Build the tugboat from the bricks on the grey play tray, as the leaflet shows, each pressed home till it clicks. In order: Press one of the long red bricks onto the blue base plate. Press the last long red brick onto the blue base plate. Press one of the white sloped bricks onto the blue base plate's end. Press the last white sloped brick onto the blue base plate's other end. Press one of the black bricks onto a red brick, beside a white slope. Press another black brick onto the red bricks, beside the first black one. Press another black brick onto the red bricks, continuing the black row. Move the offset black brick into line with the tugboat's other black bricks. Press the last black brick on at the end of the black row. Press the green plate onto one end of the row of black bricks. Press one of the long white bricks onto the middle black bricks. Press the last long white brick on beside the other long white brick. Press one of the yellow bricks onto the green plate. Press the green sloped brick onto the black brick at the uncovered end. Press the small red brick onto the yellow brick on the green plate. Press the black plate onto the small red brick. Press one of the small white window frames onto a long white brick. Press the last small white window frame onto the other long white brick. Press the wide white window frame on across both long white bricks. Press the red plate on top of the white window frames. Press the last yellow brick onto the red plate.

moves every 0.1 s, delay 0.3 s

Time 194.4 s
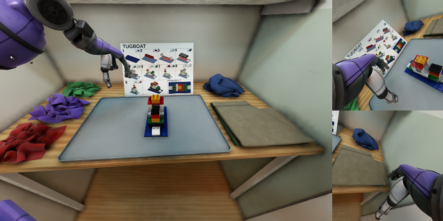C540 R614557287500600500547500588096t515488623i521606624m504606625r487607622e622533197 L457549345500600500457500410080t515501624i524406625m506406625r490460566e391527280 E521539

hold
hold
hold
hold
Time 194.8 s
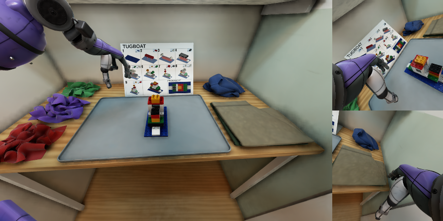C540 R614557287500600500547500588096t515488623i521606624m504606625r487607622e622533197 L457549345500600500457500410080t515501624i524406625m506406625r490460566e391527280 E521539

hold
hold
hold
hold
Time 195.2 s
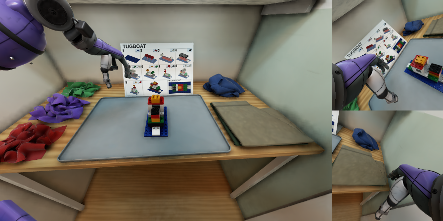C540 R614557287500600500547500588096t515488623i521606624m504606625r487607622e622533197 L457549345500600500457500410080t515501624i524406625m506406625r490460566e391527280 E521539

done
